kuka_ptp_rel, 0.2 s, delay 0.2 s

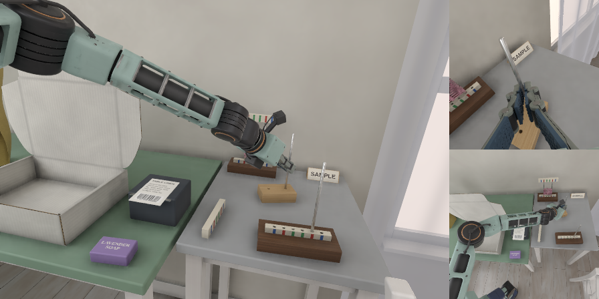R joints -46 84 -61 75 -41 -24 -77, 839 152 102, 83 4 -56, 5 -100 0, 4. Torso joints 387. Camera 262 -271 389, 59 73 -34, 79 -62 5

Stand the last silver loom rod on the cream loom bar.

PTP_REL {A1 -1.43, A2 -2.35, A3 -1.40, A4 4.67, A5 0.33, A6 -3.02, A7 -1.93}
GRIP(0.0)
